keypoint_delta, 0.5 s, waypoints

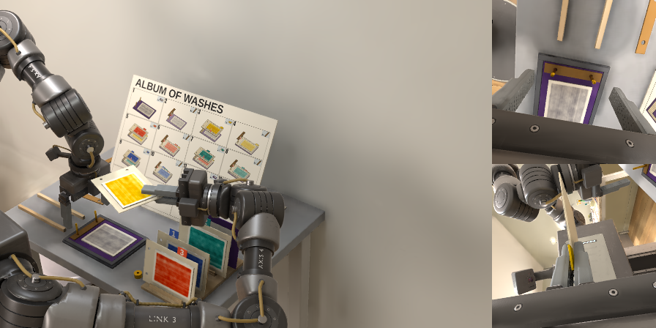R -215 925 1321, -98 0 21, 0 100 0, 4. L -383 1071 1461, -11 99 8, 63 0 78, 104. Camera 1136, -1 54 84, 100 2 0

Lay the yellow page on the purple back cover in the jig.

R500500500500504499500495499 L556339462554503460494503507
